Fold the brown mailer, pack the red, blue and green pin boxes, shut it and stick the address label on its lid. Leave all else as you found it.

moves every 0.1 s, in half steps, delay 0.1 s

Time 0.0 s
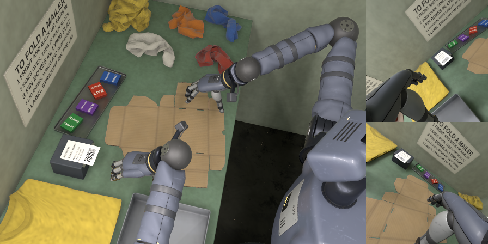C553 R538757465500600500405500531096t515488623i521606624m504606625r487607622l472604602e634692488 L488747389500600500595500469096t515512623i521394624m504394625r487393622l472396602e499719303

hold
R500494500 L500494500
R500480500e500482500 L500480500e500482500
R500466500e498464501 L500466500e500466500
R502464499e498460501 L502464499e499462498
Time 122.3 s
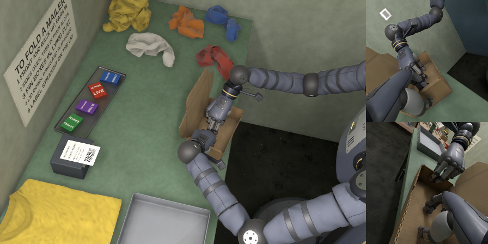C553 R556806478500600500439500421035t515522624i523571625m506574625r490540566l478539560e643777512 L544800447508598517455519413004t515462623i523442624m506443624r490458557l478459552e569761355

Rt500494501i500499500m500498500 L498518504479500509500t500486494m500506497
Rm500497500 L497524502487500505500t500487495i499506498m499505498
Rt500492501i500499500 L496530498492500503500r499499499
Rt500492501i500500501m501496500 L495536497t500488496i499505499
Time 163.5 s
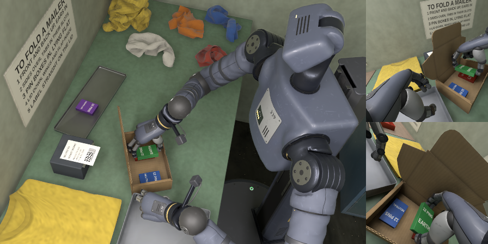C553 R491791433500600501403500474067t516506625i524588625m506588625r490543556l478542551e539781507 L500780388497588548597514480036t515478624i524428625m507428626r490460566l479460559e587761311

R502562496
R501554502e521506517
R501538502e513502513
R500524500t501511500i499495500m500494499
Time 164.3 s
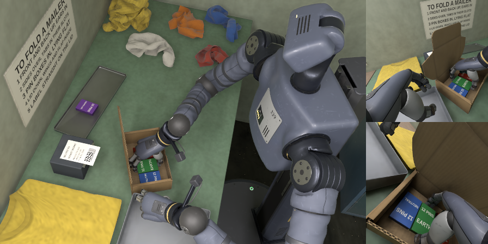C553 R492806432499600501403500475070t516504625i524589625m507589625r490543556l478542551e544784510 L500780388497588548597514480036t515478624i524428625m507428626r490460566l479460559e587761311

Rt500497500i500504500m500504500
Rt500497500
Rm499503500
Rm499503501
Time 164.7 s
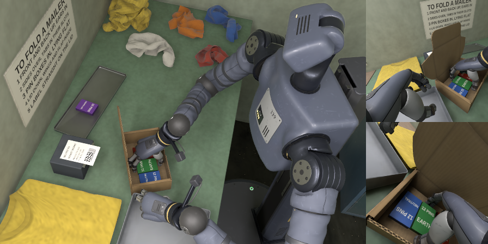C553 R492806432500600501403500475076t516501625i524593625m507591625r490543556l478542551e544784510 L500780388497588548597514480036t515478624i524428625m507428626r490460566l479460559e587761311

hold
Rt500501500m500503501
hold
hold
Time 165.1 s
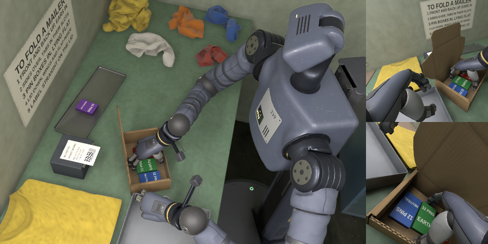C553 R492806432499600501403500475078t516500625i524593625m506593625r490543556l478542551e544784510 L500780388497588548597514480036t515478624i524428625m507428626r490460566l479460559e587761311

R500488500
R500474500t499504500i500495500m500497500r500497510l501497508
R500466500t499512500i500499500m500489500
R500466500500500497500m500489500
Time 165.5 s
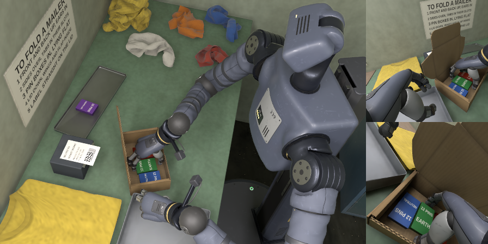C553 R492803433500600501403500475077t515502625i524592625m506594626r490542558l479541553e543783509 L500780388497588548597514480036t515478624i524428625m507428626r490460566l479460559e587761311

R503474500t500510500m500488500
R504484502501500494500t500510500m500488499
R504490505501500494500t500499500i500498500m500499499
R504490505501500494500t501507499i500491500m500497499r500500499l500501499
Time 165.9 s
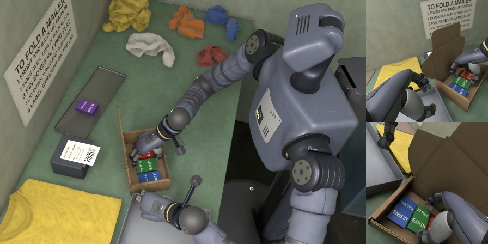C553 R492797433503600501403503475053t515517625i524592625m506577625r490540566l479539559e541782507 L500780388497588548597514480036t515478624i524428625m507428626r490460566l479460559e587761311

R504492505501500494500t500501500i500496500m500496500r500500501l500501500
R504494505502500496500t500503500i500491500m500496500r500500501l500500501
Rt500502500i500488500m500496500
Rt500503500i500488500
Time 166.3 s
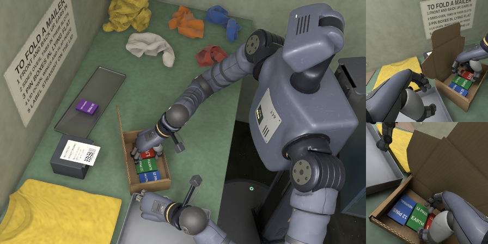C553 R493796434506600502403506475046t515518624i524586625m506574625r490540566l479539559e540782507 L500780388497588548597514480036t515478624i524428625m507428626r490460566l479460559e587761311

Rt500507499i500498500m500496499r500500499l500500499
Rt501521495i499494499m500489497r500500497l501500498
R500500500500500497500t500502500i500497500m500499500r500500499l501500500 L496500498500498500500
R496502498503500488500t500494501m500504501r500500501l500500501 L473500485506492495500
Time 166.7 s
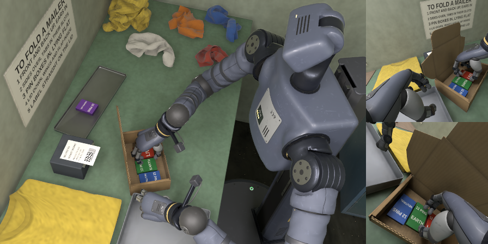C553 R493796434506600502403506475029t515528623i523575625m506569624r490540565l479539559e540782507 L500780388497588548597514480036t515478624i524428625m507428626r490460566l479460559e587761311

R490504497504502479500m500506502 L447500475514486492500
R486506495504502476500 L425502475519480488500
R488510497506500478500 L414502484519476485500
R492516499503500485500t500499500 L414502504519476485500
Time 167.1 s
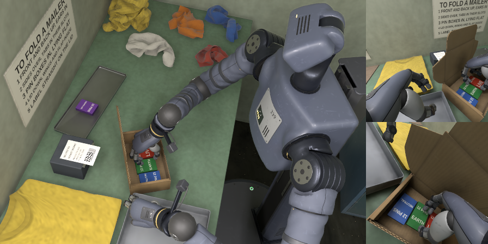C553 R492797433519598505405520476035t515522624i524572625m506572625r490540566l478539560e536781503 L490780384497583555599510491036t515478624i524428625m507428626r490460566l479460559e582762314

R497522500 L422504523519476485500
R501524502 L442506546520476487500
R504522502 L463508557519478488500
R507518502 L490506549513482490500
